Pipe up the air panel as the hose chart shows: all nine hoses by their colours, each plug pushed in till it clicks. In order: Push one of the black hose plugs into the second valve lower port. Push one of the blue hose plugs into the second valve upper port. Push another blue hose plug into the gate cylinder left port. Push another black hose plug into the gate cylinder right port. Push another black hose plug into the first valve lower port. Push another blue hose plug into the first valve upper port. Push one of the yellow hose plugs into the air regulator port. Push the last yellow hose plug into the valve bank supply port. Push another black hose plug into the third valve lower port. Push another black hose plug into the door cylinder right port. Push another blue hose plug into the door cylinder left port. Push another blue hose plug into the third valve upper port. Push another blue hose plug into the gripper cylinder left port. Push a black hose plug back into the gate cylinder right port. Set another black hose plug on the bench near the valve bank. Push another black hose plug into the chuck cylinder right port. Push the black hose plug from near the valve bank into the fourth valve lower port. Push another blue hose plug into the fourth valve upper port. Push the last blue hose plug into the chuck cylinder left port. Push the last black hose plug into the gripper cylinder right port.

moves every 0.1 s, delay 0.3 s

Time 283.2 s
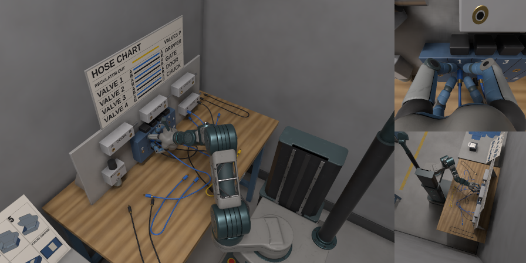C543 R455746497427550547568561540035t500473657i526500657m500528657r472500657e524669418

R526475491499508500500t500504499
R534480497499513499500
R541489506499516499500
R546496512499518499500
R550500514499518499500
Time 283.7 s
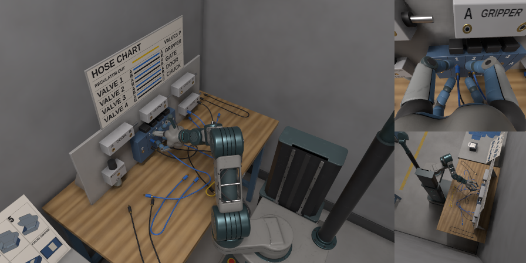C543 R467737494433550555572561532040t500470658i529500657m500529658r471500658e528661406

R550502514498518498500
R550503515498518498500
R550503515499518499500
R550502514499519499500
R550502513499519499500
